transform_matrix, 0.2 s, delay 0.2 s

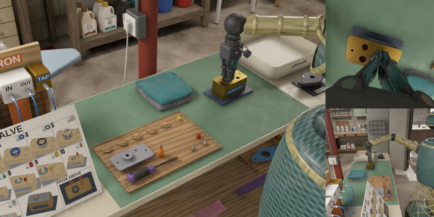R 727 -365 103, 1 -1 -100, 3 100 -1, 4. Base. Camera -243 816 1043, 61 -52 -60, -63 -77 3
matrix: -1.000 0.029 0.006 0.727 0.029 1.000 -0.006 -0.365 -0.006 -0.006 -1.000 0.103; gripper: 0.004
base: 0.000 0.000 0.000

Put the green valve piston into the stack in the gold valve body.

matrix: -1.000 0.029 -0.003 0.727 0.029 1.000 -0.007 -0.365 0.003 -0.007 -1.000 0.102; gripper: 0.019
